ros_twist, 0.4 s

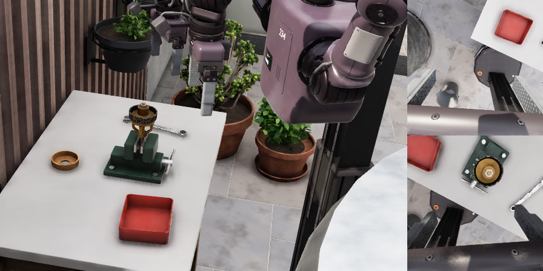R 379 -116 1144, 0 0 -100, 27 -96 0, 110. L 383 280 1258, 0 0 -100, 0 -100 0, 110. Base. Camera 662 1371 1839, -22 -83 -51, -97 21 9

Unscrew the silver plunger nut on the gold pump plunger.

right_twist: {linear: {x: 0.046, y: -0.027, z: -0.070}, angular: {x: 0.00, y: 0.01, z: -1.94}}
right_gripper: {position: 0.110}
left_twist: {linear: {x: 0.001, y: 0.000, z: 0.000}, angular: {x: 0.00, y: 0.00, z: 0.00}}
left_gripper: {position: 0.110}
cmd_vel: {linear: {x: 0.000, y: 0.000}, angular: {z: 0.000}}
